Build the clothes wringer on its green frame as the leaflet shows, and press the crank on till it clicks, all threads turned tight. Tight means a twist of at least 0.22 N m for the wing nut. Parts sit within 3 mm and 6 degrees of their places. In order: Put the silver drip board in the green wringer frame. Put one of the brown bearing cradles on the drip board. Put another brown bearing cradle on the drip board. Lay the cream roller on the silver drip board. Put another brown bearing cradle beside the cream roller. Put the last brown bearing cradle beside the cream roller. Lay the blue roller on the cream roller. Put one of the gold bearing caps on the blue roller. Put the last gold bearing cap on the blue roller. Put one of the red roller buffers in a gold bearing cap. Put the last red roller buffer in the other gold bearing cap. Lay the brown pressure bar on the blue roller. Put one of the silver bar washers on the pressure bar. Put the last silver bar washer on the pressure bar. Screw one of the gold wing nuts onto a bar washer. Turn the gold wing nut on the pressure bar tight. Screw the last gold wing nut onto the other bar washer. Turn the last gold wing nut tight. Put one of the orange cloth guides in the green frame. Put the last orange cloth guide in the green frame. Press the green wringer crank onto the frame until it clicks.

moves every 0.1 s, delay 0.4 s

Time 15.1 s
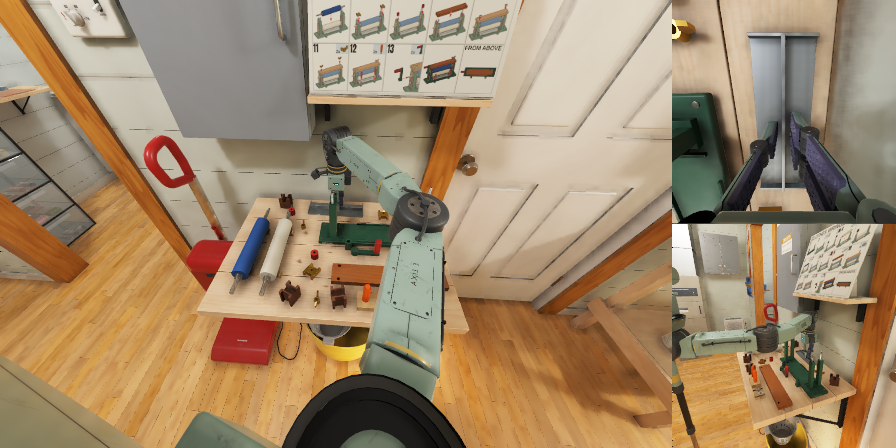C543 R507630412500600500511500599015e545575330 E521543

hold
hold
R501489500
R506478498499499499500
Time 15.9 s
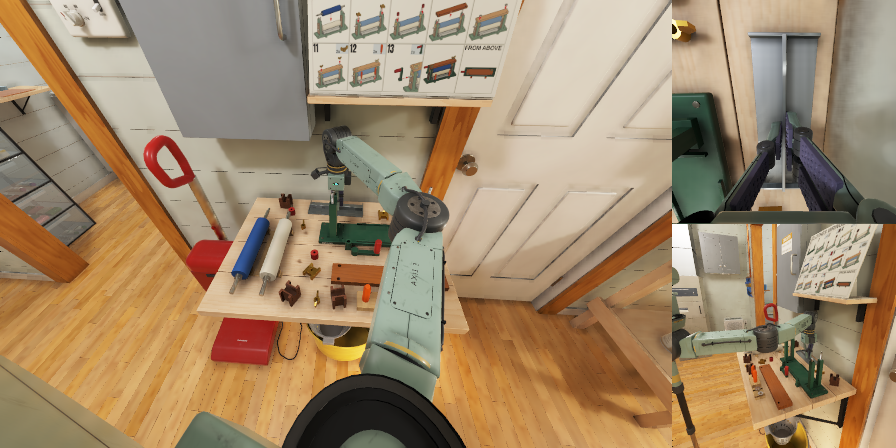C543 R507630412500600500511500599004e544575330 E521543

R555492467e547490471
R547496459499499500500e552488462
R530498452501499503500
R514499450502499505500
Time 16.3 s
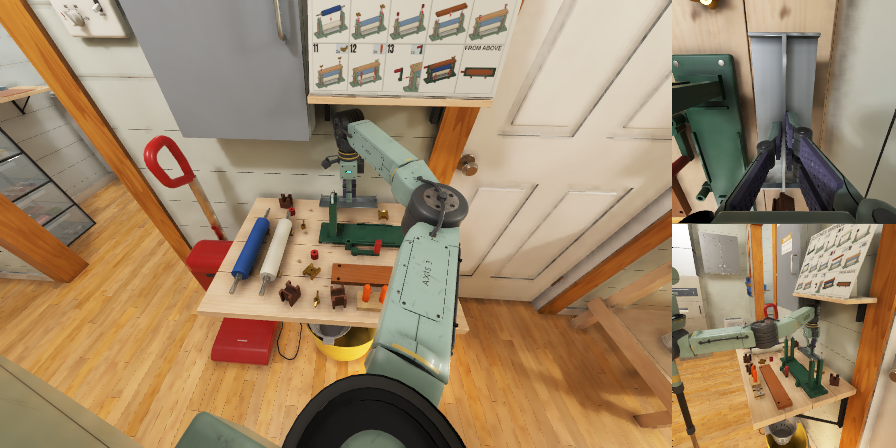C543 R518618409505600498510502599004e551568326 E521543

R499503458502500506500
R492508470502500505500
R492514485
R496518495
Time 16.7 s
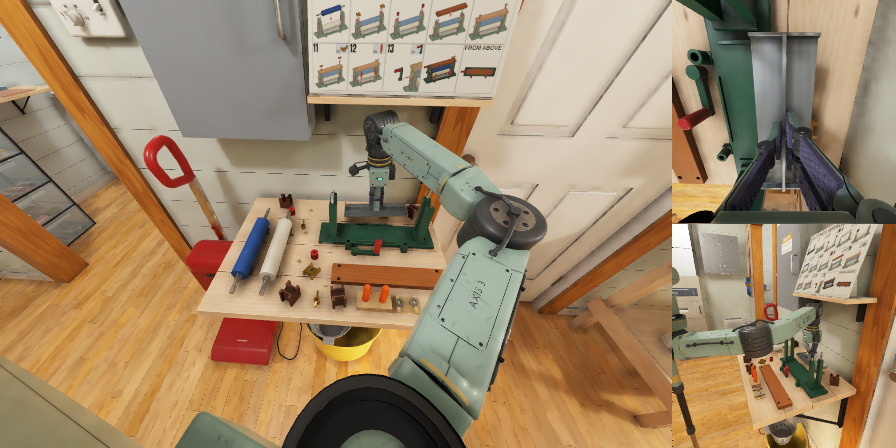C543 R540614390506600497509503600004e572565310 E521543

R499516499
R500510500
R500505500
R500503500
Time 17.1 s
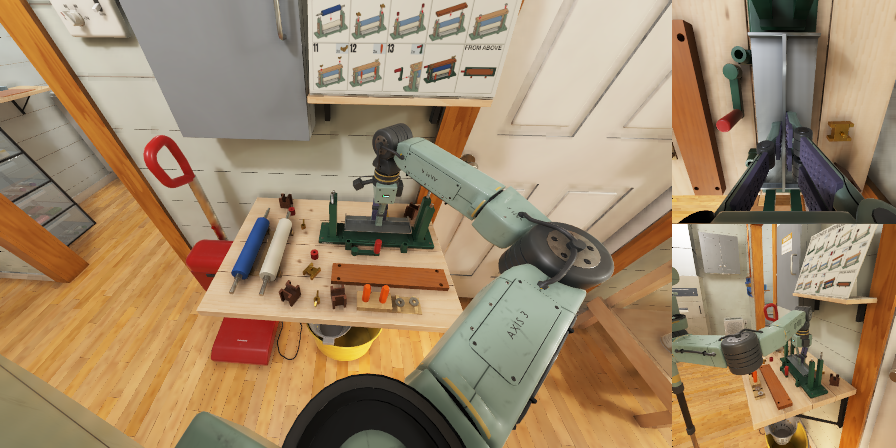C543 R538617377500600500508499600004e583568299 E521543

hold
hold
hold
hold
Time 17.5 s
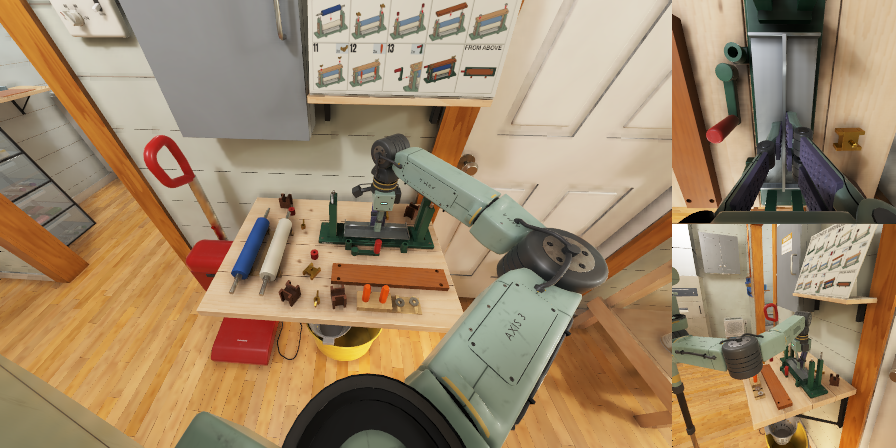C543 R538622377500600500509500600004e583570299 E521543

hold
R500502500
R500504501
R500506501
R500506500
R500505500
R500503500
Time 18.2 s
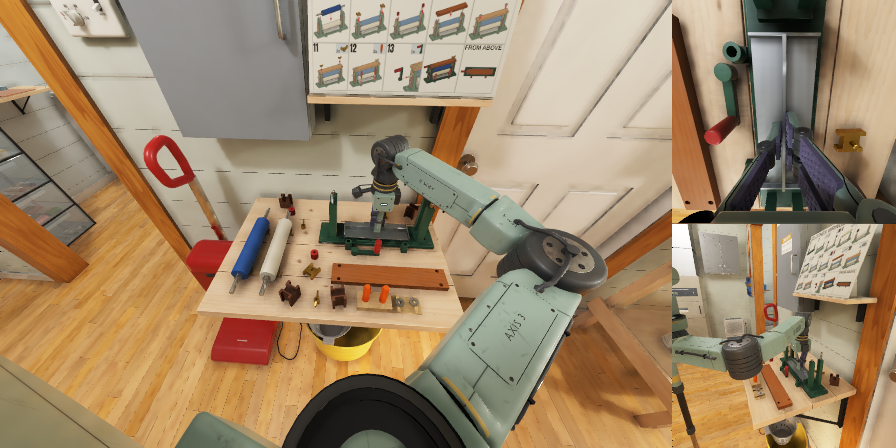C543 R538623377500600500509500600004e583571299 E521543

R500502500
hold
hold
R500501500499500500510
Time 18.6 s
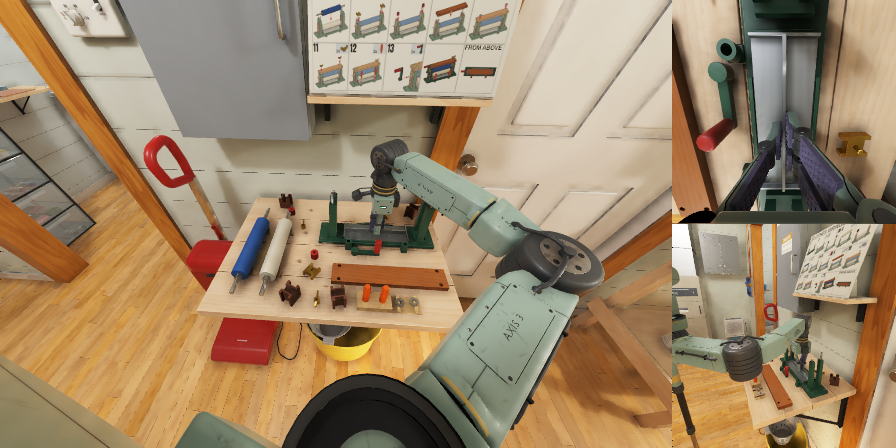C543 R538626377500600500508500600004e583572299 E521543

R500501500499500500505
hold
hold
hold
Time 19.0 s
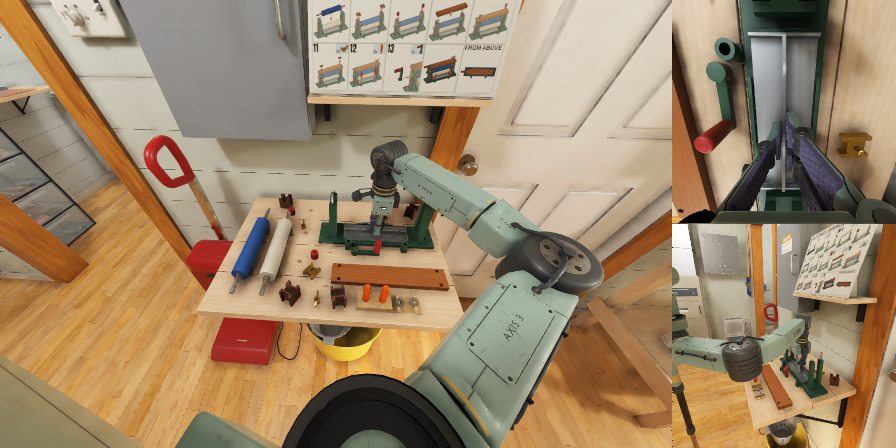C543 R538626377500600500508500600004e583572299 E521543

hold
R500490500500500500535
R499479499500499500500
R491471492497494502500
R482469483494488504500
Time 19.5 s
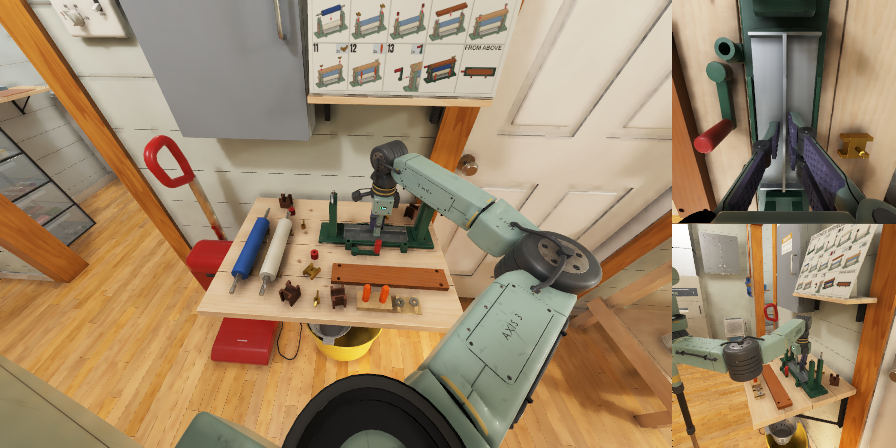C543 R538626377500600499509501600011e583572299 E521543

R470471472490480508500e494479503
R461478463487475511500e493474502
R456489458486472514500e494488504
R453498455486471517500e495497505
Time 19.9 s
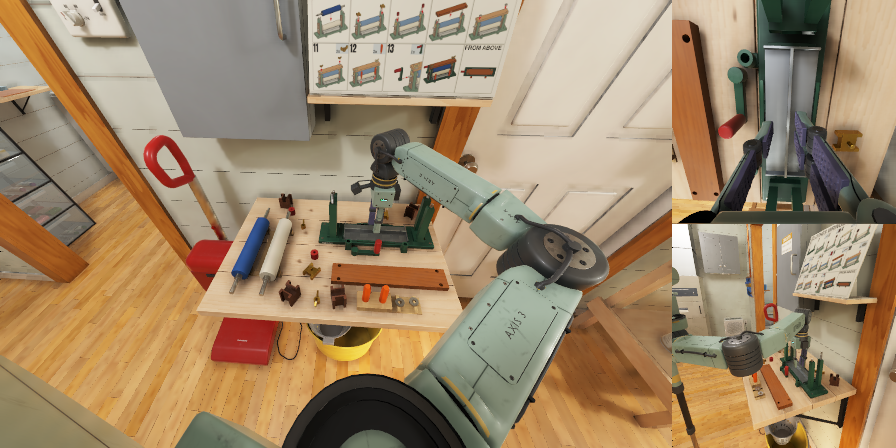C543 R537619376499600498505502600027e583569300 E521543

R454505456487472518500e496510508
R452508456488473520500e496523511
R450509458489474522500
R450509460490476522500
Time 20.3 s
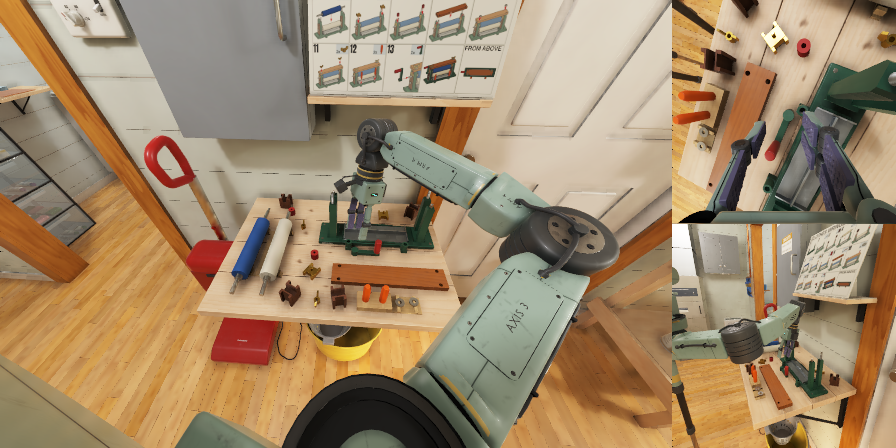C543 R519610360486596477465517592046e580561301 E521543

R454506465492480520500
R459503471494484517500
R468501480496490512500
R478501487498494508500
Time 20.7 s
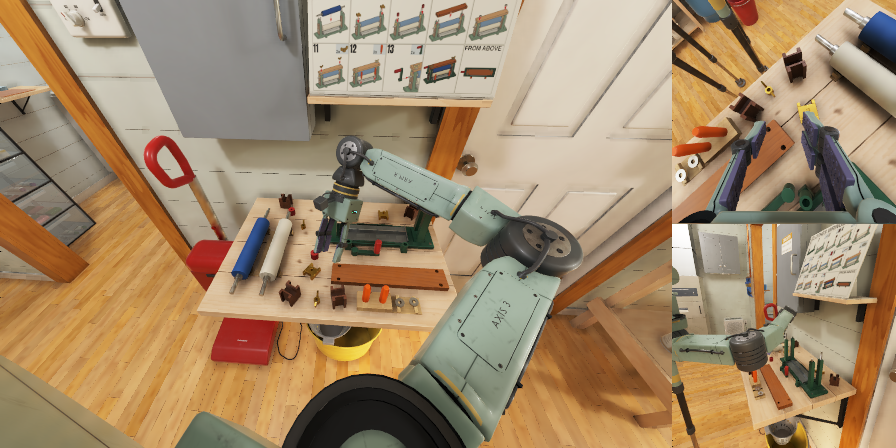C543 R499613342474585455428514568046e578569305 E521543

R487502493
R492502496
R495502498
R497501499
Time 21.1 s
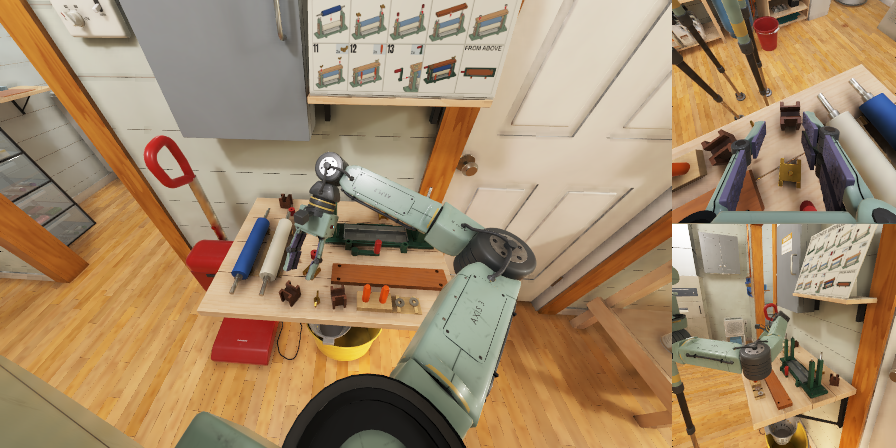C543 R483614332467575443414502552046e574581310 E521543

R498501499
hold
hold
hold
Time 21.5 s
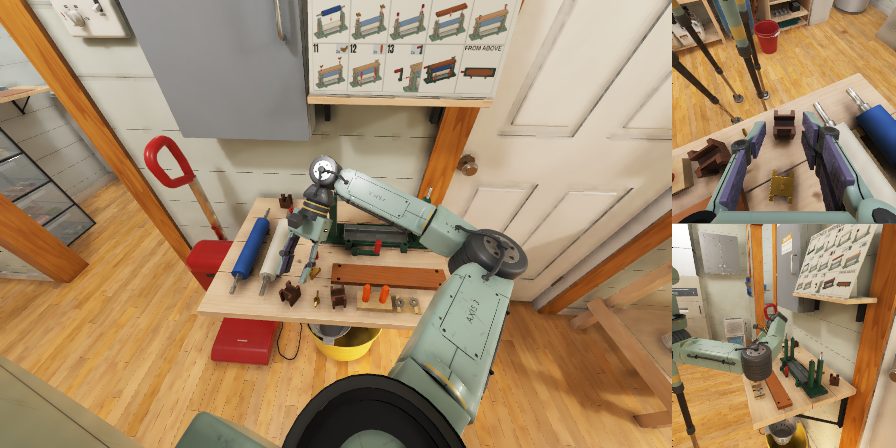C543 R480614330466575442414500550046e572583312 E521543

R498508497
R496517493499500500500
R495522491
R495521491e501509498
R496516493e500505499
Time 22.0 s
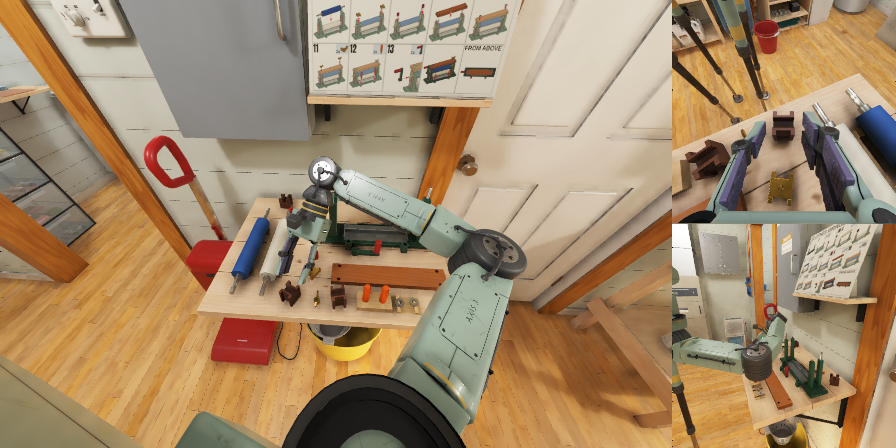C543 R480615330466574442414500551046e572583312 E521543

R497511495
R499506498
R500504499
hold
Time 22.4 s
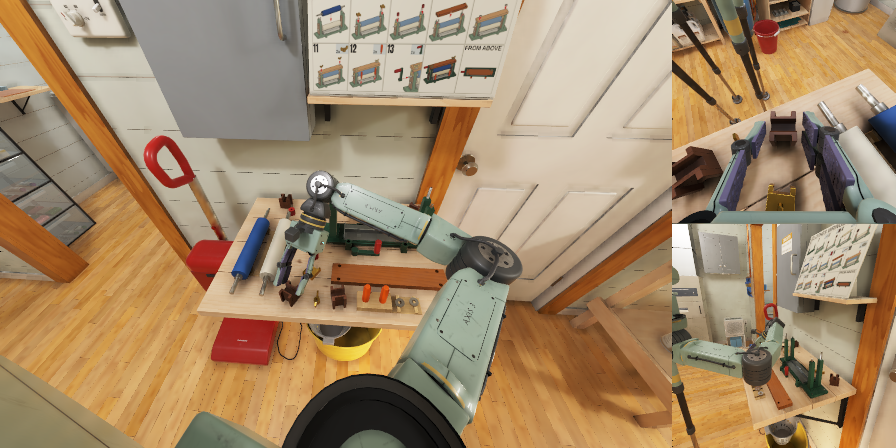C543 R478623326466574442414500550046e573588311 E521543

hold
R500500500500500500480
hold
hold
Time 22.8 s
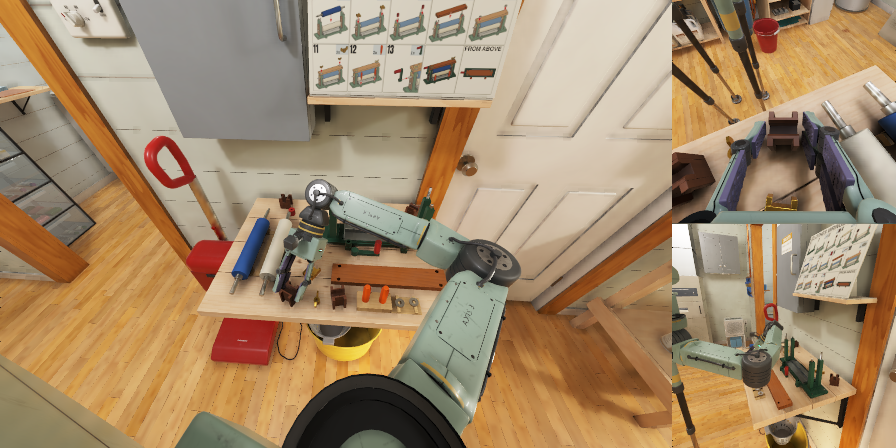C543 R477626325466574442414500551046e573589311 E521543

hold
hold
hold
hold
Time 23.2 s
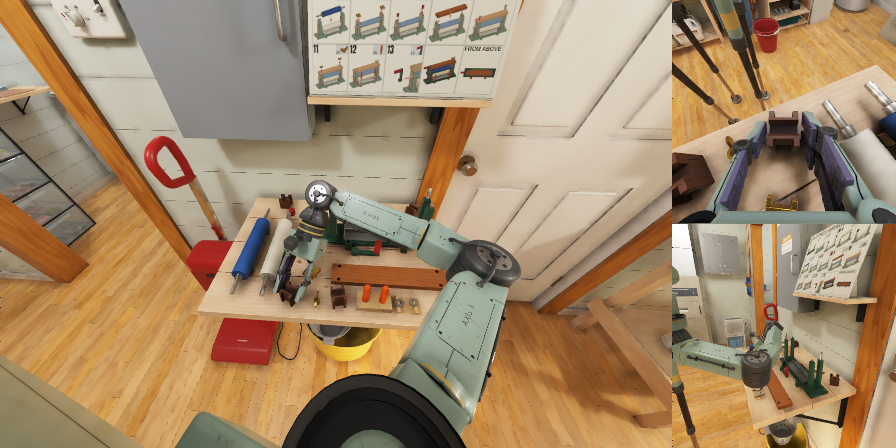C543 R477627325466574442414500551041e573589311 E521543

R500500500500500500490
hold
hold
hold
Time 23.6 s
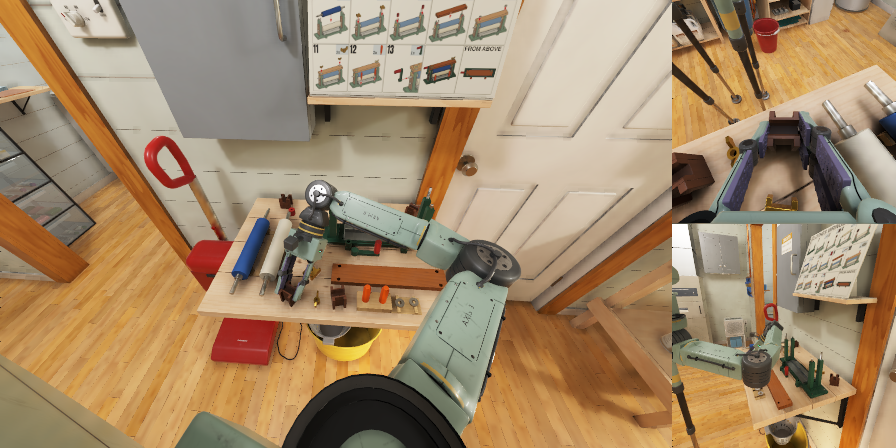C543 R477627325466574442414500551034e573589311 E521543

hold
R500489500501502498500
R503476502502507494500
R512465507504516487500
R522461514505524481500
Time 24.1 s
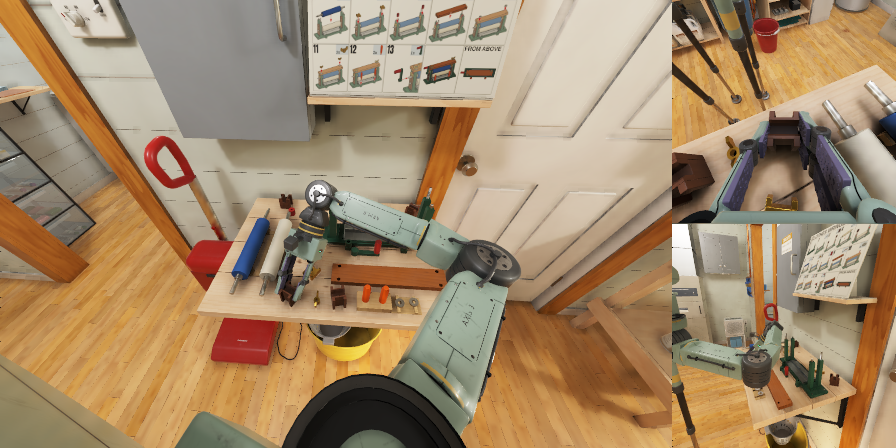C543 R477627325466574442414500551034e573589311 E521543

R531461519506529479500
R536465522507531481500
R540468525508533482500e514447466
R542473525508533484500e511452464
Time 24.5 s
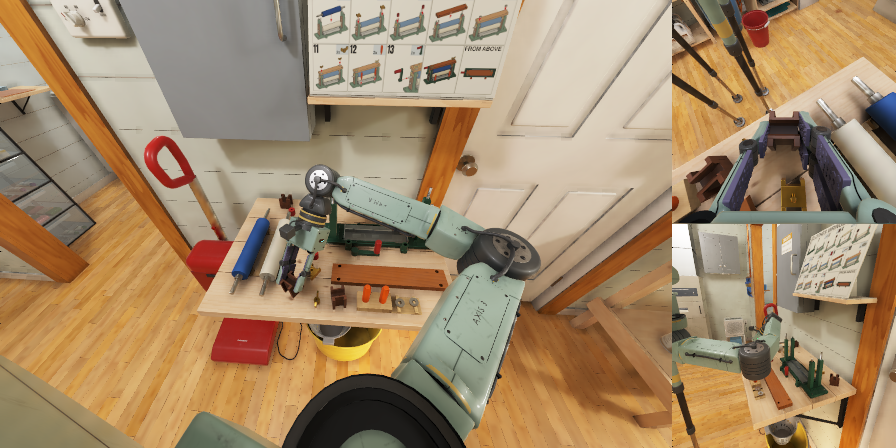C543 R480616327468581450424509564034e575580310 E521543

R544476526509533487500e511466465
R546478526510534489500e513483468
R547480526510535491500e513492470
R549482527511537492500e513498472
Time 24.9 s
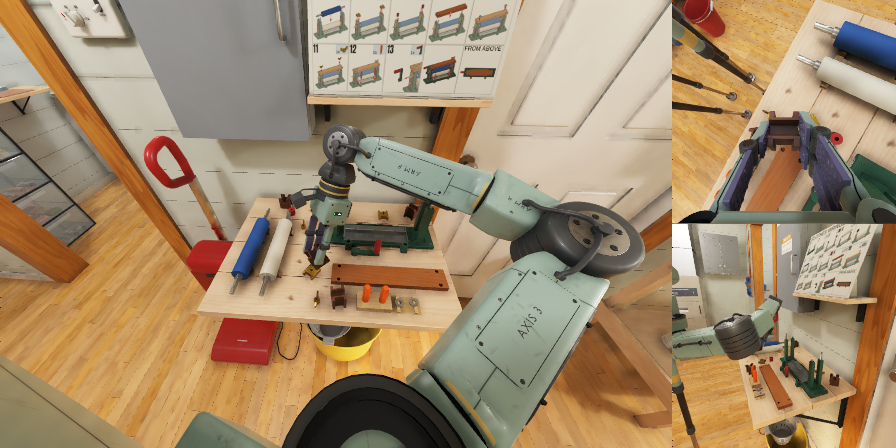C543 R496601337474593473465517592034e581557298 E521543

R549484527512536495500
R549484526513535497500e512499471
R550484525513535500500e513507474
R550486525514535502500e511506474
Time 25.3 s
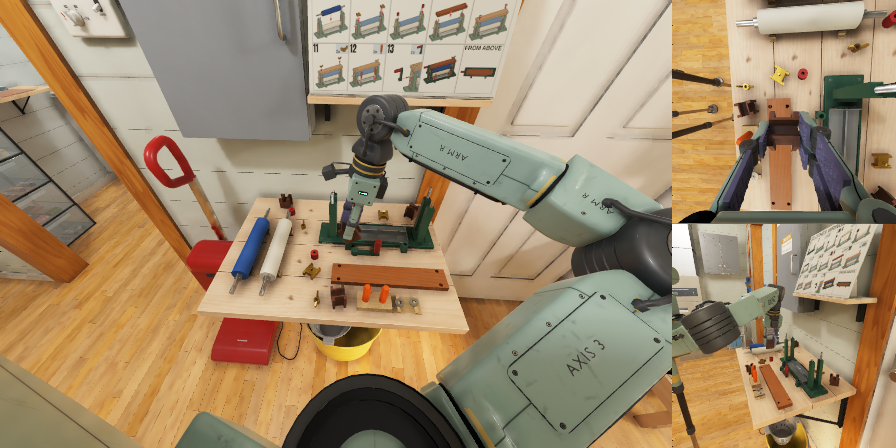C543 R516591347482598498517505598034e586547284 E521543

R551486525515536505500
R550485524516535507500
R548486522517533509500
R546487521517532510500
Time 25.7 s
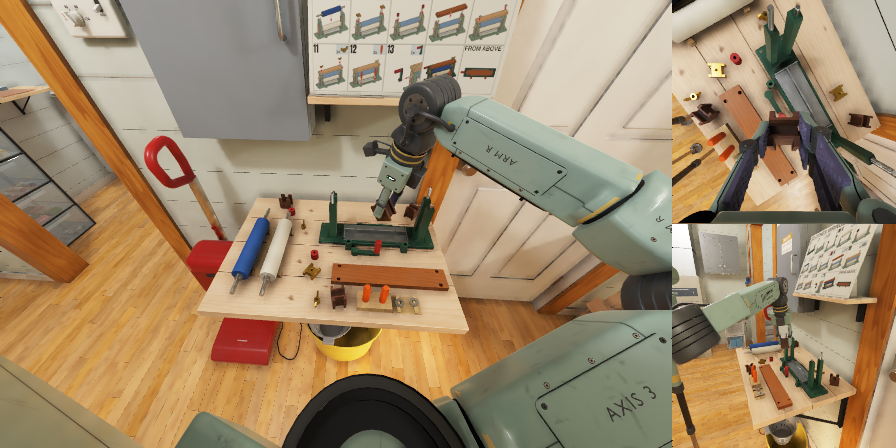C543 R537585358490597524564488576034e591548272 E521543

R542490518518531512500
R535494514517527513500
R522503509514520511500
R510512505509512508500
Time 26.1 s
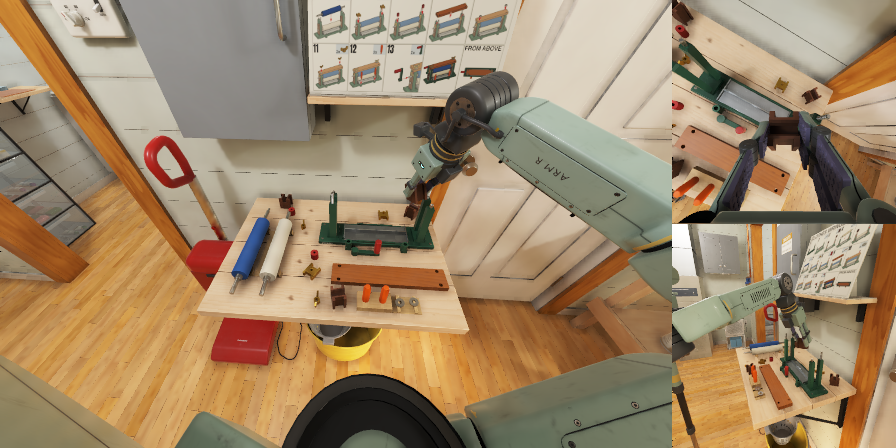C543 R559579368499587548594484531034e595549260 E521543

R502519502504506504500
R500520500501502501500
R500517500
R500511500
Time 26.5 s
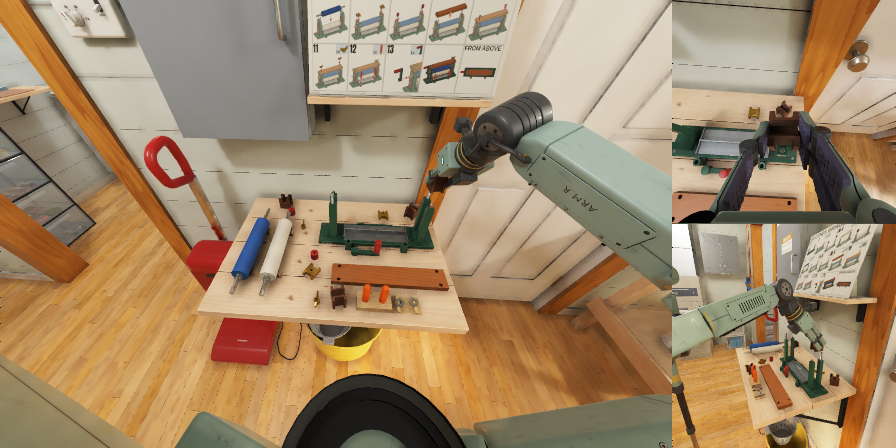C543 R571578373505575566600498495034e597554250 E521543

R499507500
R500504500
R500502500
hold
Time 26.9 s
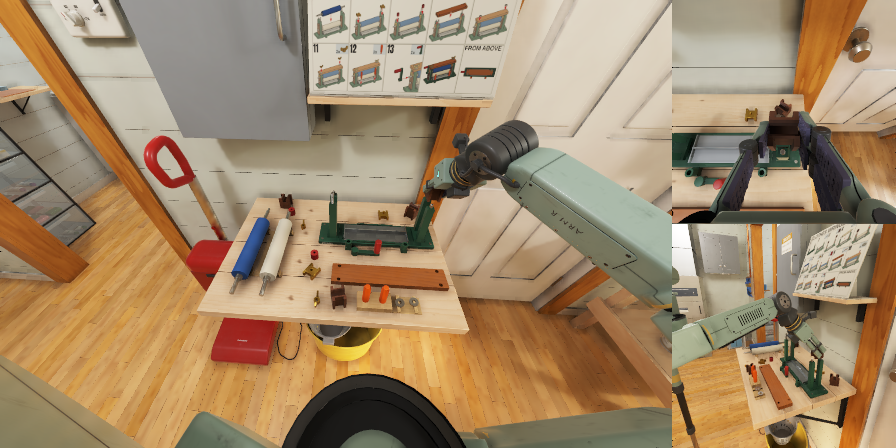C543 R572585373506574567600500491034e598558248 E521543

hold
hold
hold
R500501501
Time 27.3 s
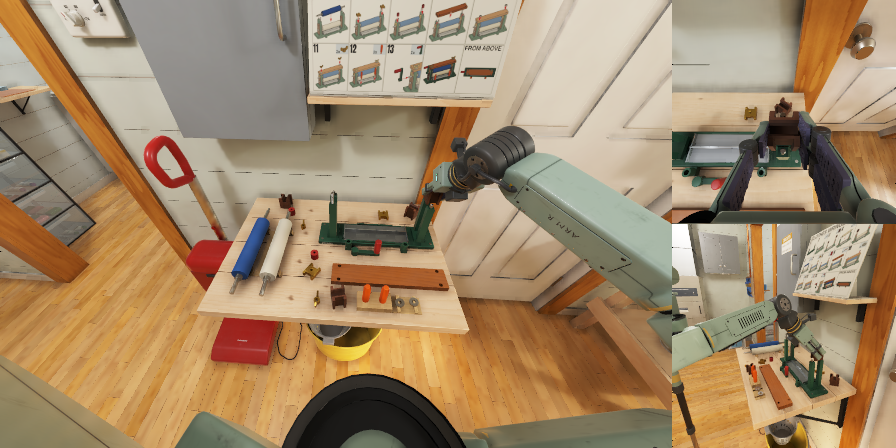C543 R572587373506574567600500491034e599559248 E521543

R500503501
R500505501500499500500
R499505501
R500506501
R500507500
R500510499
R500513500
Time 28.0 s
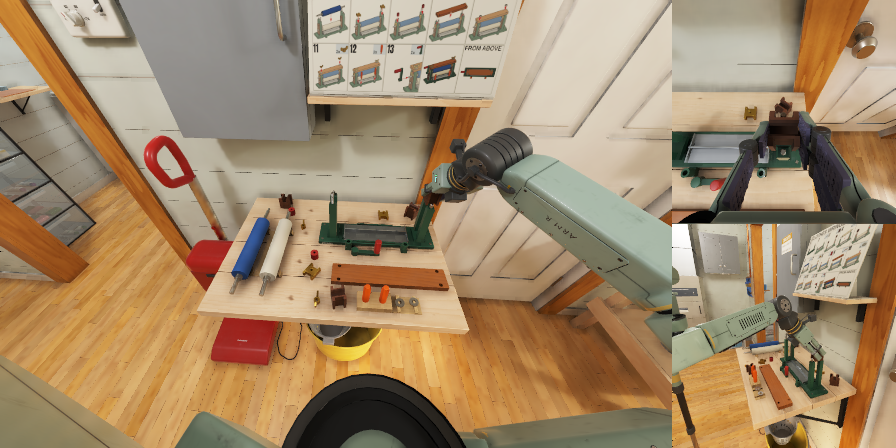C543 R571587373506574567600500492034e599559249 E521543

R500521501
R500529500
R500534500
R500533500
